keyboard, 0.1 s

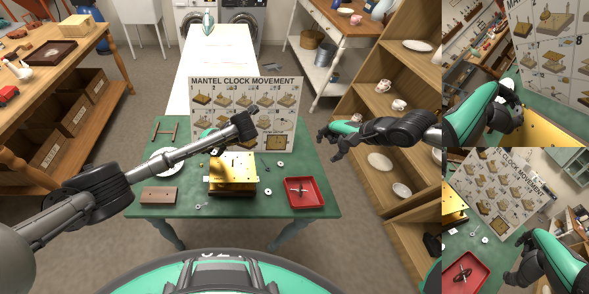R 330 454 352, -1 100 1, -26 -1 97, 39, tips 15 9 124, 15 84 125, 6 43 74, -10 41 66, -21 39 60. L -25 517 388, -1 100 1, 84 1 -54, 17, tips 15 -29 124, 24 -61 126, 7 -62 125, -10 -43 56, -22 -41 51. Base. Head 0 52. Camera 1489, 0 78 62, 100 0 0

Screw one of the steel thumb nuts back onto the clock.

R> x1 L> w1 e8 x15
